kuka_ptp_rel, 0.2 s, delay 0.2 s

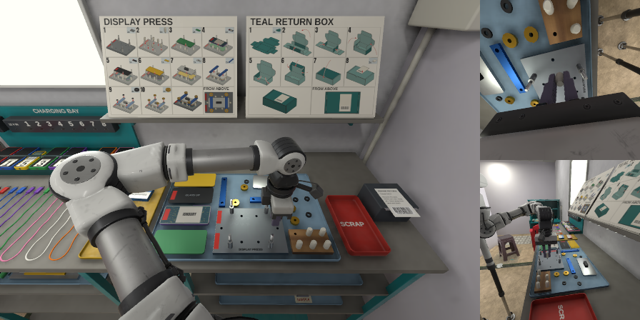R joints -51 104 84 130 75 86 11, 588 -100 89, 0 0 -100, -100 0 0, 15. Torso joints 638. Base. Head 0 38. Camera 256 0 562, 79 0 -62, 0 -100 0

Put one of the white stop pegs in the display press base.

PTP_REL {A1 -7.95, A2 -1.41, A3 -0.18, A4 -0.60, A5 0.93, A6 1.08, A7 8.46}
GRIP(6.6)
